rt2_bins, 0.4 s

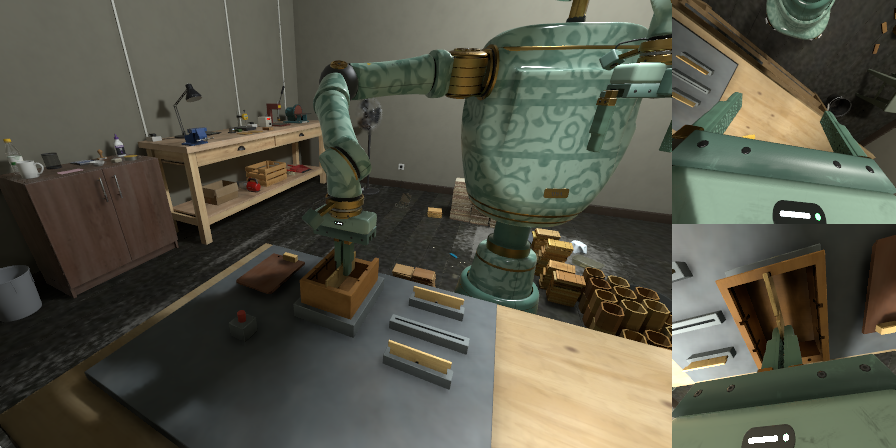R 375 -525 948, 1 0 -100, -42 -91 0, 3. L 346 -39 1187, 0 0 -100, 0 100 0, 110. Base. Camera 887 -514 1274, -91 -5 -41, -5 100 -1

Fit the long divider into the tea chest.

0 127 126 127 128 128 128 255 128 128 128 128 128 128 0 128 128 128
